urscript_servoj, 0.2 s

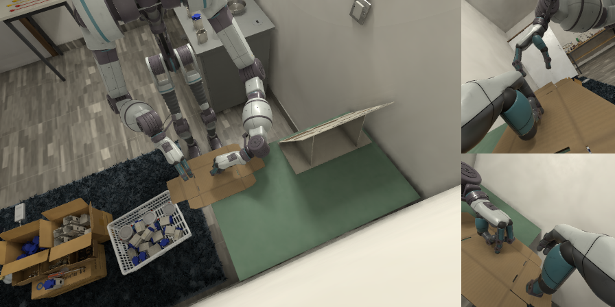R joints 14 17 -15 128 5 -67 14, 583 -122 869, 28 6 -96, 94 18 28, 82, tips 22 7 153, 30 109 155, 6 109 154. L joints 36 22 -26 84 95 -68 -78, 620 5 778, 2 -55 -84, -4 83 -55, 0, tips 30 -54 100, 27 -54 151, 8 -54 93. Torso joints 516. Base. Camera 1081 -1 1820, -45 9 -89, 36 93 -9
servoj([0.2490, 0.2896, -0.2648, 2.2375, 0.0862, -1.1714, 0.2384]) # right
rq_move(80) # right
set_thumb([0.022, 0.007, 0.153]) # right
set_index([0.030, 0.109, 0.155]) # right
set_middle([0.006, 0.109, 0.154]) # right
servoj([0.6357, 0.3789, -0.4573, 1.4745, 1.6537, -1.1929, -1.3673]) # left
rq_move(255) # left
set_thumb([0.030, -0.054, 0.100]) # left
set_index([0.027, -0.054, 0.151]) # left
set_middle([0.008, -0.054, 0.093]) # left
set_torso([0.516])
set_base([0.000, 0.000, 0.0000])

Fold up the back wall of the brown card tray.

servoj([0.2559, 0.2898, -0.2633, 2.2375, 0.0899, -1.1746, 0.2378]) # right
servoj([0.6326, 0.3748, -0.4601, 1.4620, 1.6465, -1.1877, -1.3822]) # left
set_index([0.026, -0.058, 0.152]) # left
set_middle([0.008, -0.054, 0.094]) # left
set_torso([0.515])
set_base([0.000, 0.000, -0.0003])
